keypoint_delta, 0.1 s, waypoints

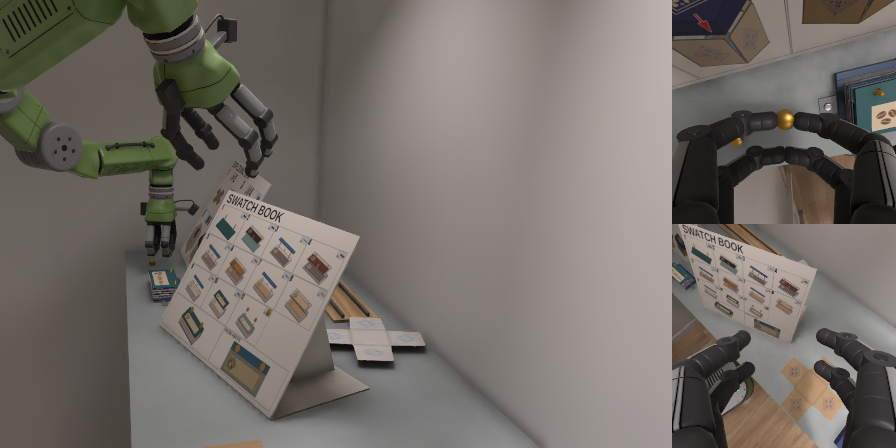R -125 96 778, 28 79 54, 89 0 -46, 63, tips 18 -40 147, 18 40 147, -18 40 147, -18 -40 147. L -409 453 1522, 0 100 0, 6 0 -100, 11, tips 18 14 131, 18 -13 130, -18 -5 130, -18 7 130. Base. Camera 496, 1 22 97, 100 -6 0

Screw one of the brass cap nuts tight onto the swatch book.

R500500499495499502503500499t500500500i500501500m500500500r500501500 L507473477507500510496500486t500497498i500506497m500505497r500496497 B500500500
